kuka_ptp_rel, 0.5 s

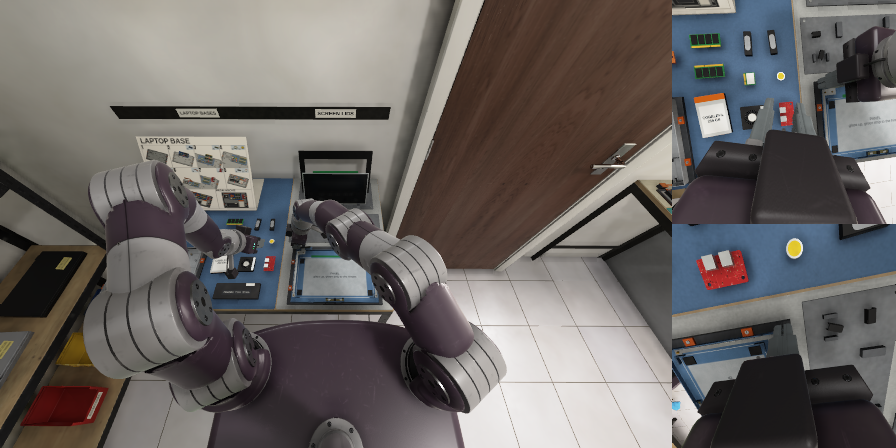R joints -34 61 44 27 18 41 -69, 486 150 34, 1 26 -97, 100 0 1, 1. L joints 22 10 57 100 -54 -23 19, 434 264 144, 51 -13 -85, -26 -96 -1, 30. Torso joints 784. Base. Head 0 55. Camera 14 2 846, 57 0 -82, 0 -100 0

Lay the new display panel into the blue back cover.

R: PTP_REL {A1 0.00, A2 -0.25, A3 0.09, A4 0.15, A5 -0.07, A6 0.11, A7 0.14}
R: GRIP(15.2)
L: PTP_REL {A1 0.00, A2 -0.15, A3 0.10, A4 0.07, A5 0.10, A6 -0.03, A7 -0.11}
